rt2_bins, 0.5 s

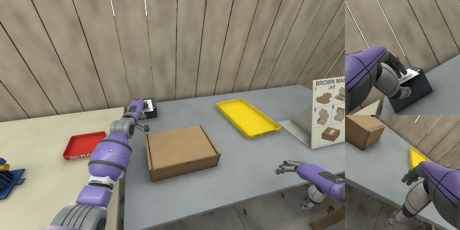R 443 -321 842, 17 5 -98, 94 30 18, 84, tips 15 -3 125, 21 96 126, 4 97 126, -13 97 122. L 741 237 859, 69 -6 -72, -72 -13 -68, 30, tips 15 -24 124, 23 -70 125, 6 -69 125, -10 -40 66. Base. Head 8 37. Camera 185 13 1281, 79 12 -61, 15 -99 0

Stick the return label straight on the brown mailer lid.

0 128 128 128 128 128 128 32 128 128 128 128 128 128 128 128 128 128 128 128 131 128 128 128 128 128 198 128 124 128 128 132 128 128 132 128 128 128 128 128 128 128 128 128
